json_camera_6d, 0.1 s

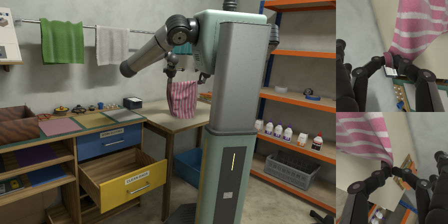R 242 -240 1668, -28 40 87, -7 -92 40, 0, tips 0 -11 144, 23 78 145, 0 6 145, -23 78 145. L 11 -233 1621, -8 41 91, 8 91 -41, 0, tips 0 10 144, 23 -83 143, 0 -8 145, -23 -82 143. Base. Camera 1286, 6 -96 -29
{"right": {"position": [0.242, -0.240, 1.668], "rotation": [-0.957, -0.048, -0.288, -0.073, -0.915, 0.396], "gripper": 0.000, "thumb": [0.000, -0.011, 0.144], "index": [0.023, 0.078, 0.145], "middle": [0.000, 0.006, 0.145], "ring": [-0.023, 0.078, 0.145]}, "left": {"position": [0.011, -0.233, 1.621], "rotation": [0.994, -0.037, 0.106, 0.077, 0.910, -0.408], "gripper": 0.000, "thumb": [0.000, 0.010, 0.144], "index": [0.023, -0.083, 0.143], "middle": [0.000, -0.008, 0.145], "ring": [-0.023, -0.082, 0.143]}, "base": [0.000, 0.000, 0.000]}

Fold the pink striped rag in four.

{"right": {"position": [0.242, -0.240, 1.667], "rotation": [-0.957, -0.047, -0.287, -0.074, -0.915, 0.396], "gripper": 0.000, "thumb": [0.000, -0.001, 0.140], "index": [0.023, 0.078, 0.145], "middle": [0.000, -0.007, 0.139], "ring": [-0.023, 0.079, 0.145]}, "left": {"position": [0.011, -0.234, 1.620], "rotation": [0.994, -0.037, 0.106, 0.077, 0.909, -0.409], "gripper": 0.000, "thumb": [0.000, 0.006, 0.143], "index": [0.023, -0.083, 0.143], "middle": [0.000, -0.003, 0.143], "ring": [-0.023, -0.081, 0.143]}, "base": [0.000, 0.000, 0.000]}
